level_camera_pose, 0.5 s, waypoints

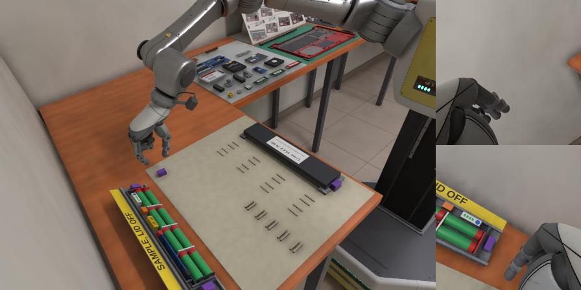R -210 466 510, 0 100 0, -89 0 -46, 20, tips 14 25 135, 17 76 136, 7 47 80, -11 43 71. L 339 223 60, 0 100 0, 79 0 61, 104, tips 9 10 133, 25 -112 135, 6 -113 135, -11 -113 131. Base. Camera 530, -6 65 75, 100 10 0
R448617378500600500411500454020t500500500i500500500m500500500r500500500 L585556265500600500579500561104t500500500i500500500m500500500r500500500 B500500500

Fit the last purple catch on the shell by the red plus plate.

R448624376500600500411500455020
